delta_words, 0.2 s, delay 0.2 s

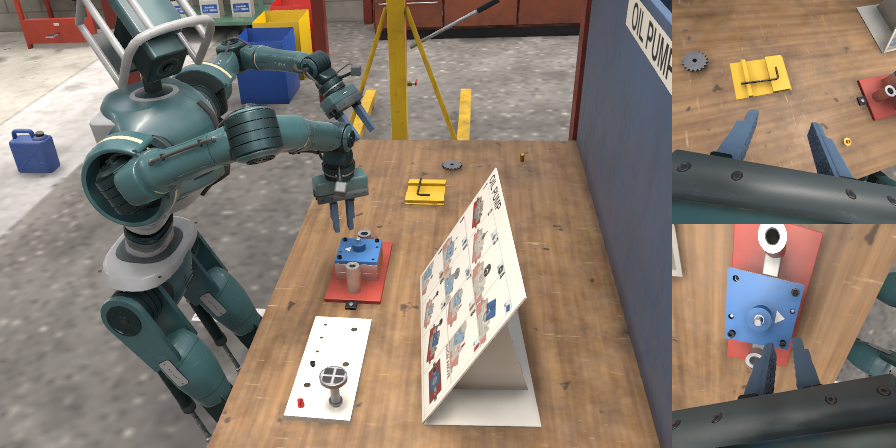R -43 773 1301, 0 100 0, -96 0 -27, 20. L 16 710 1660, 53 77 -37, -58 0 -82, 59. Base. Camera 1743, -4 51 86, 100 8 0

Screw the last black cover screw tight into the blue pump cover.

R left 12 up 4 near 66 ccw 41 open 1 L near 1
